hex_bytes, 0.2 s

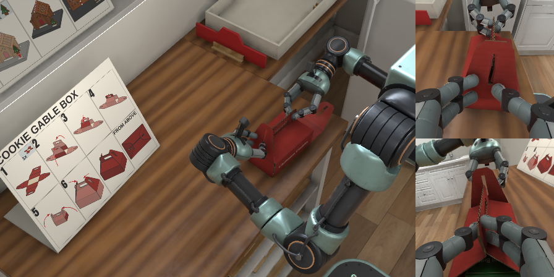R 228 1287 1180, -59 28 -76, -76 13 63, 0, tips 0 -11 144, 12 2 142, -12 6 145. L 125 1288 1077, 54 58 61, 75 1 -66, 16, tips 0 17 146, 12 -16 147, -12 -16 147. Base. Camera 2280, 0 76 65, 100 0 0

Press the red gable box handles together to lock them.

800800800800800800FF6800800800800800800800800800800800800800800800DF3800800800800800800800800800800800800
